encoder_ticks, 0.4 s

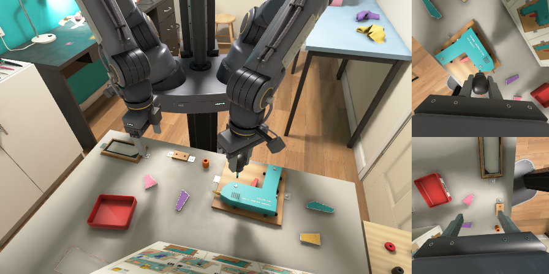R joints -10 28 0 122 -33 38 -32, 370 -159 149, 0 0 -100, -94 35 0, 80. L joints -4 46 18 97 -40 54 -105, 471 78 145, -2 -1 -100, 48 -88 0, 31. Torso joints 557. Base. Camera 850 -16 616, -72 2 -70, 6 100 -2
1930,2366,2042,3441,1676,2478,1685,80,2002,2572,2256,3147,1598,2662,852,31,557,0,0,2048

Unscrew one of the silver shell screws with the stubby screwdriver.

1930,2365,2042,3442,1675,2477,1686,80,2063,2617,2350,3141,1499,2704,398,0,557,0,0,2048
